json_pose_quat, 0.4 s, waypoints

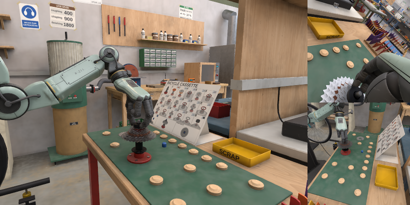R 595 61 143, -1 0 -100, 65 -76 0, 32, tips 19 31 148, 31 82 150, 8 82 149, -13 49 74. Base. Camera 456 -625 340, 27 95 -18, 96 -28 0
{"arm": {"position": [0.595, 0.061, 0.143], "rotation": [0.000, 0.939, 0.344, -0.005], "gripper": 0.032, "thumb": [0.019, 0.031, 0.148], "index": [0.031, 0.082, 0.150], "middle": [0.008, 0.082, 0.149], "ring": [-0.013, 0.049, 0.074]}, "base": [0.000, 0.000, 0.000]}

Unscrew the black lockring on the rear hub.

{"arm": {"position": [0.595, 0.059, 0.143], "rotation": [-0.001, 0.786, 0.618, -0.001], "gripper": 0.016, "thumb": [0.021, 0.052, 0.143], "index": [0.029, 0.070, 0.147], "middle": [0.008, 0.073, 0.146], "ring": [-0.013, 0.050, 0.068]}}
